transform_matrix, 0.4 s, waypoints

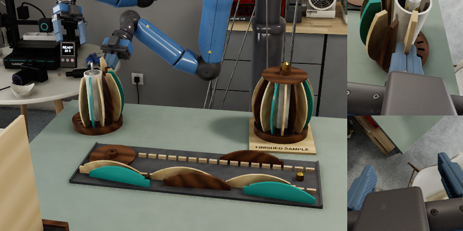R 599 199 1072, -17 50 -85, 61 73 31, 94. L 445 376 1016, 27 79 -55, 95 -33 0, 5. Base. Camera 117 1900 1593, 6 -90 -43, -100 -6 -2
right matrix: -0.770 0.615 -0.171 0.599 0.468 0.726 0.505 0.199 0.434 0.308 -0.846 1.072; gripper: 0.094
left matrix: 0.180 0.945 0.273 0.445 0.516 -0.327 0.792 0.376 0.838 -0.002 -0.546 1.016; gripper: 0.005
base: 0.000 0.000 0.000

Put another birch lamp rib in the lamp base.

right matrix: -0.770 0.615 -0.171 0.599 0.468 0.726 0.504 0.199 0.434 0.308 -0.846 1.071
left matrix: 0.180 0.945 0.274 0.445 0.515 -0.328 0.792 0.379 0.838 -0.002 -0.545 1.003; gripper: 0.000
